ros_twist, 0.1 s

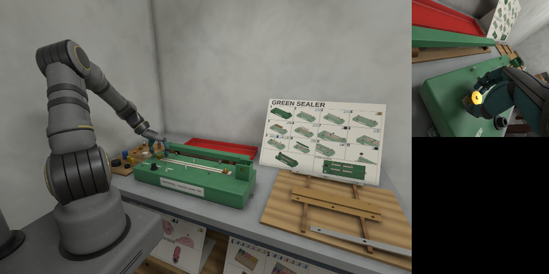R 447 123 81, 0 0 -100, 34 -94 0, 30, tips 12 18 104, 21 60 105, 5 61 105. Base. Camera -162 -403 437, 84 43 -34, 44 -90 -3

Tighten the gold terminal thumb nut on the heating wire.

twist: {linear: {x: -0.004, y: 0.002, z: 0.002}, angular: {x: -0.01, y: 0.00, z: 1.65}}
gripper: {position: 0.029}
thumb: {thumb_x: 0.000, thumb_y: 0.000, thumb_z: 0.000}
index: {index_x: 0.000, index_y: 0.000, index_z: 0.000}
middle: {middle_x: 0.000, middle_y: 0.000, middle_z: 0.000}
cmd_vel: {linear: {x: 0.000, y: 0.000}, angular: {z: 0.00}}
